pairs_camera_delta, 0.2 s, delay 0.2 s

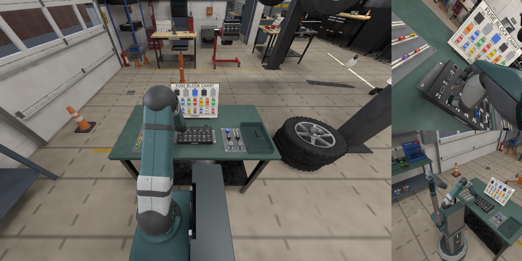R -101 30 975, 0 69 73, 6 -73 68, 6, tips 18 32 107, 18 61 108, 6 44 63. Base. Head -90 47. Camera 817, 0 -69 -73

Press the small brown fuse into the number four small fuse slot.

position x=+0 y=+0 z=+0 rotation rx=+0.0 ry=-0.1 rz=+0.0 grip=-6 thumb thumb_x=+0 thumb_y=+4 thumb_z=-2 index index_x=+1 index_y=-5 index_z=-2 middle middle_x=+0 middle_y=+0 middle_z=+0 | base forward=-83 left=+0 turn_left=+0.2
